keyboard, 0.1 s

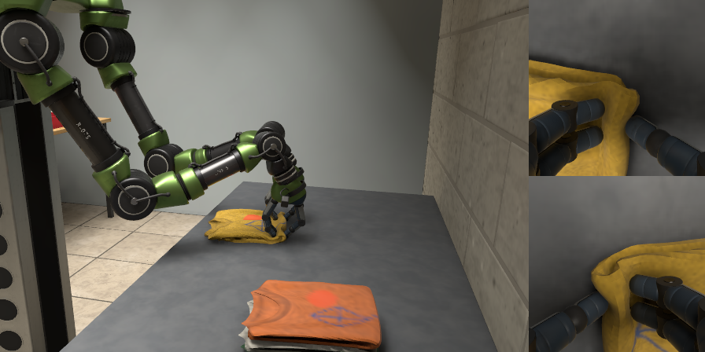R 47 448 1097, -16 99 5, -98 -16 7, 16, tips 0 -15 142, 12 18 144, -12 17 145. L 54 447 1220, -16 99 -4, 99 16 3, 15, tips 0 15 142, 12 -18 145, -12 -17 145. Base. Camera 1268, 0 26 97, 100 -1 0

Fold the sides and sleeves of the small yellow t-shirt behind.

R> a1 x10 thumb 0 2 0 index 0 -2 0 L> a1 x10 thumb 0 -1 0 index 0 2 0
